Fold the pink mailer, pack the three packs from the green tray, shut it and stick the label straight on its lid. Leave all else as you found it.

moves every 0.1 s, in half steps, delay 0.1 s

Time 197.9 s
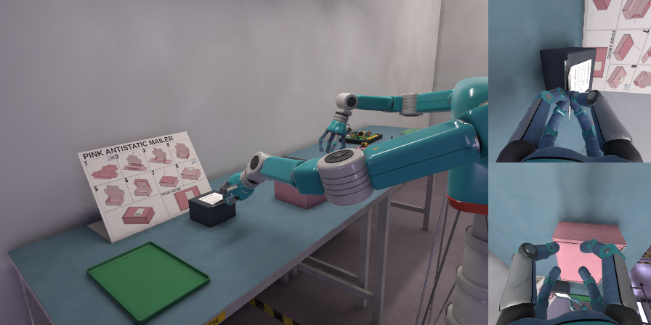C516 R587583577465593489495486401045t500471623i529500623m500529623r471500623e677541594 L484592495445565552418446481000t500505621i506500622m500494622r494500621e551548405

R500496498500498500500 L475426521488500487500t500479483i470500473m500531472r529500473
R498498500 L474428525494500490500t500480485i471500475m500530474r528500475
L481420522500500500500t500485489i477500482m500524481r522500482
L488420516503500505500r522500483
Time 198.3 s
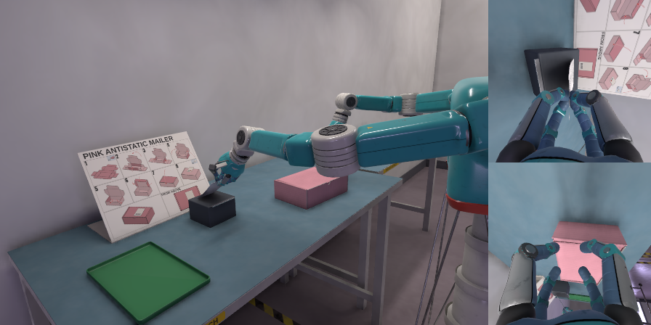C516 R587583576466593488496486401045t500471623i529500623m500529623r471500623e677541594 L479576500449571549415450484000t500505621i506500622m500494622r494500621e550538415

L502448511503502505500
R502496498 L518482512502504502500t500484489e497490495
L537500518502504500500e496496489
L554498526502504500500
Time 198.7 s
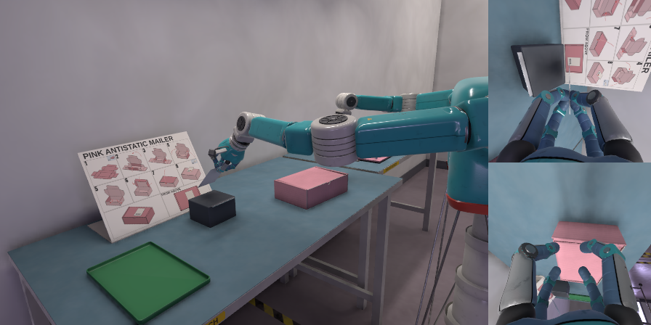C516 R587583576466593488496486401045t500471623i529500623m500529623r471500623e677541594 L482570503449569551415449485000t500506621i506500622m500494622r494500621e550535415

L572500534502504500500
L583500543502504500500
L596502550500504500500m500524482r523500482
L605500554500504500500
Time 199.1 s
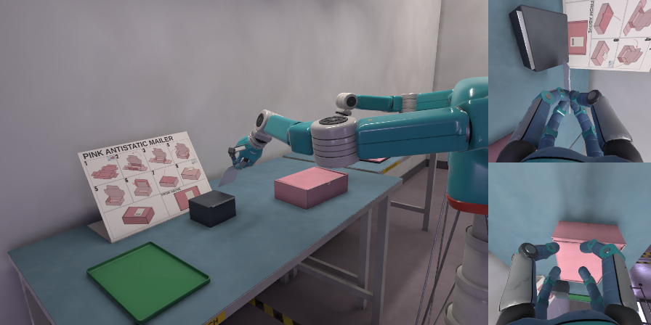C516 R587583576466593488496486401045t500471623i529500623m500529623r471500623e677540594 L500571512450568553415449487000t500506621i506500622m500494622r494500621e550536415

L613500556500504502500
L616500558500504500500
L618500561502504500500
L620500561
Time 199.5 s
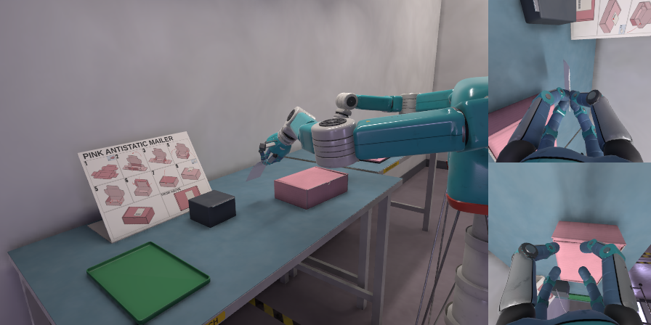C516 R587583576465593488496486401045t500471623i529500623m500529623r471500623e677540594 L524571525451568555415448489000t500506621i506500622m500494622r494500621e552538423

L620500561500502500500
L614500560500502500500e530500570
L607500554500502502500
L599498551500502502500i477499483r524500481
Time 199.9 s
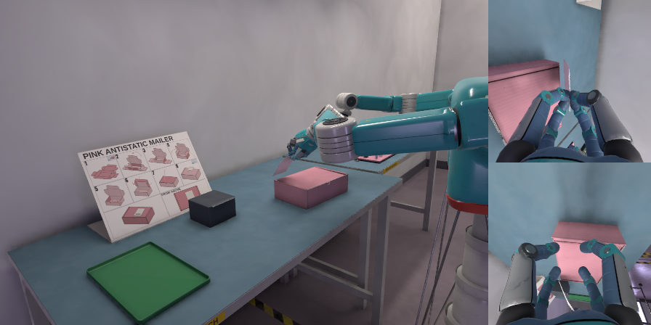C516 R587583576465593488496486401045t500471623i529500623m500529623r471500623e677540594 L549572538451567556416447490000t500506621i506500622m500494622r494500621e558539437

L591500545500502500500
L577500540
L563500530502502500500
L548498523
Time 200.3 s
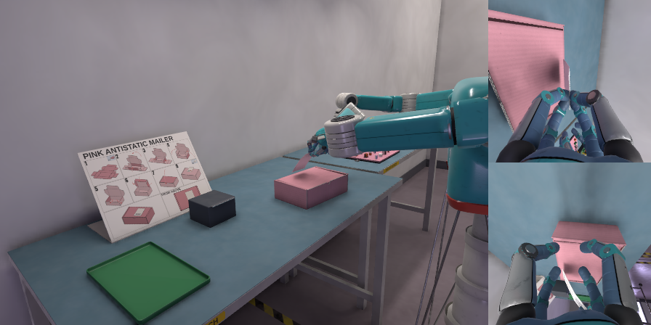C516 R587583576465593488496486401045t500471623i529500623m500529623r471500623e677540594 L568573547452567557416447491000t500506621i506500622m500494622r494500621e566540449

L526496512
L509496504
hold
hold
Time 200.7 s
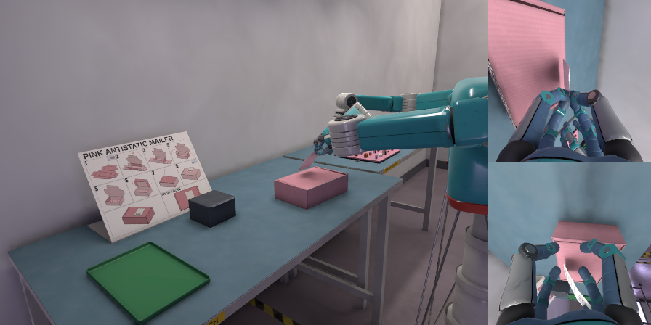C516 R587583576465593488496486401045t500471623i529500623m500529623r471500623e677540594 L570573549452567557415447490000t500506621i506500622m500494622r494500621e568540451

L500504502500504498500
L497510505502506498500i477499484m500523483r524499480
L497512505
R498498498 L500514500
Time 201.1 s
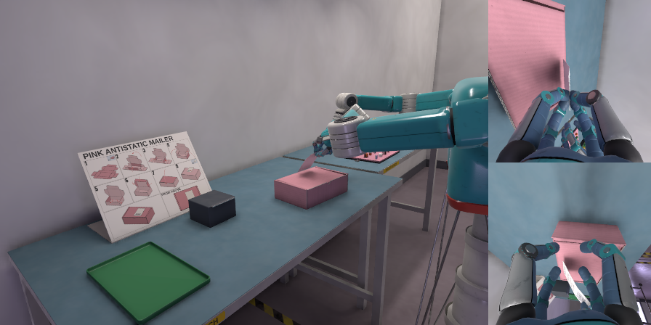C516 R587583576466593488496486401045t500471623i529500623m500529623r471500623e677540594 L569575550454566559415448492000t500506621i506500622m500494622r494500621e568541450

R487498493501500496500 L513520488
R473500484502500490500 L519528478i477499483r525499479
R457502472503502484500 L520532476
R445504461506502481500 L519534478
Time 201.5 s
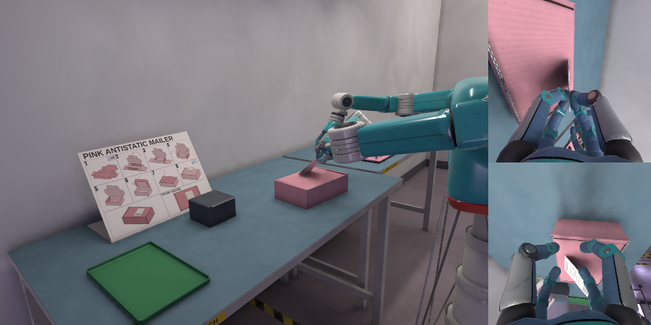C516 R580584572474596491494489401045t500471623i529500623m500529623r471500623e668540591 L573582546454566559415448492000t500506621i506500622m500494622r494500621e567546448

R437510449508502475500 L516536481e498516489
R436518439510502472500 L514538483i477499483r525499479
R438526437510502472500 L511538486i477499483m501523483r525499479
R449532446508502475500 L510536490i477499483m501523483r525499479
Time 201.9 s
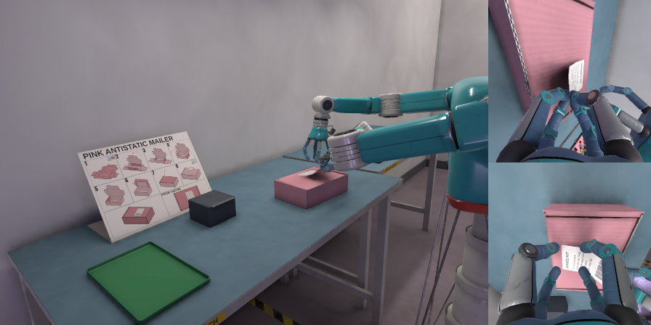C516 R566589560494600497492497400045t500471623i529500623m500529623r471500623e644538576 L575591543454566559415448492000t500506621i506500622m500494622r494500621e568550446

R467538462505500485500 L508522493i477499484r525499479
R484542480503500495500 Li477499484r522500483
R495536493 Li477499484
R498526498500500500500 Lt500488492i482499488m501518488r518500488
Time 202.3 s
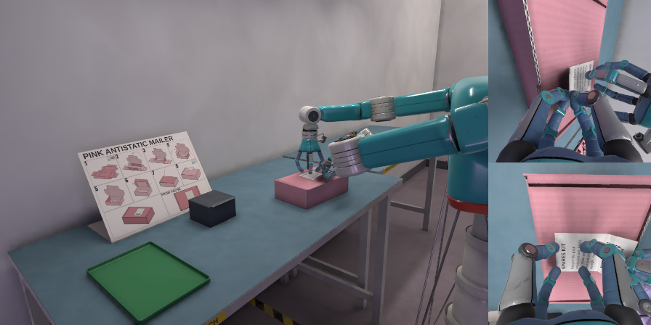C516 R563597556500600499491499400045t500471623i529500623m500529623r471500623e635541565 L575593542454566559415448492000t500506621i506500622m500494622r494500621e568552446

R500514498 Lt500496498i494500497m500506497r506500497
Lt500501500i501500500m500499500r499500500
Rt500499501 Lt500502500i502500500m500498500r498500500
Rr499500501 Lt500503499i503500499m500497499r497500499
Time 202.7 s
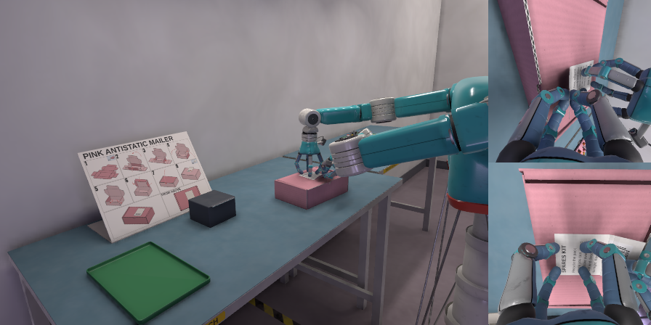C516 R562597556499600500491500400044t500472623i529500623m500529623r472500623e635541565 L576593542454566559415448492003t500508622i509500623m500492623r491500622e568552446

Rt500498501 Lt500504499i503500499m500496499r497500499
Rr498500501 Lt500507500i506500500m500492500r495500500
L502496500t500506501i507500501m500491501r495500501
L504496499i505500501m500491501
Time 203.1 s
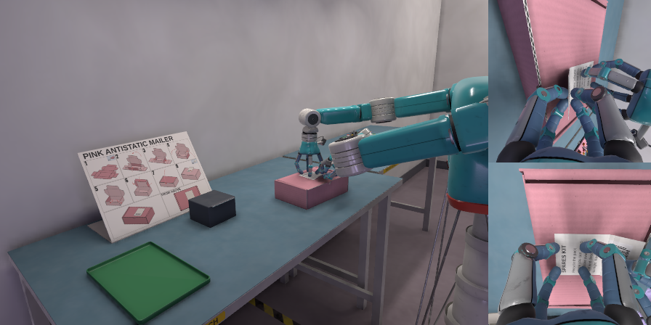C516 R562597556499600501491500400044t500472623i529500623m500529623r472500623e635541565 L575593542454566559415448492012t500514622i514500622m500489621r487500622e568552446

L512492492500502498500t500501501i502500501m500491502
L522486482m500492502
Rt500497502r497500502 L536476469t500500501r499500501
Rr496500502 L542468460
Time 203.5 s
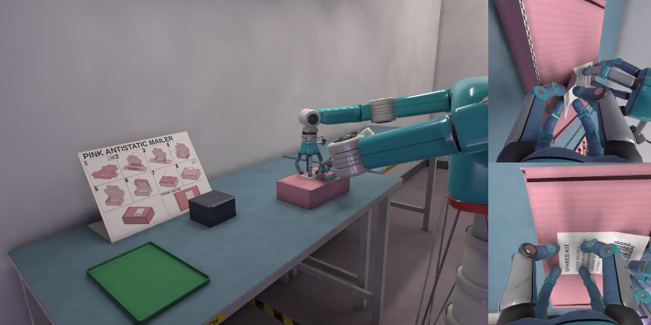C516 R562597555499600500492500400043t500473623i530500623m500529623r472500623e635541565 L579590537454566559415448492023t500515623i516500623m500479624r485500623e567552444

Rt500496502r496500502 L531474470m500502499
L511490488498500500500m500503499
Rt500495501r495500501 Lm500504500
Lm500504500
